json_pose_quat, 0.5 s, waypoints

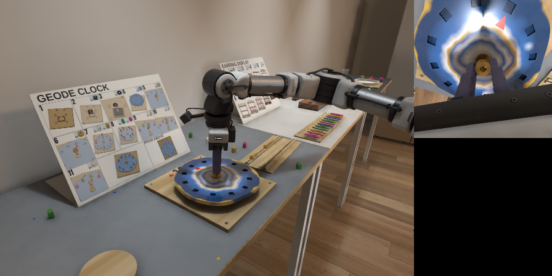R 685 315 74, 1 0 -100, 78 -63 1, 24. Base. Camera 203 750 426, 71 -59 -38, -63 -77 1
{"arm": {"position": [0.685, 0.315, 0.074], "rotation": [0.003, 0.903, 0.429, 0.003], "gripper": 0.024}, "base": [0.000, 0.000, 0.000]}

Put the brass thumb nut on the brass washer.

{"arm": {"position": [0.685, 0.316, 0.062], "gripper": 0.012}}
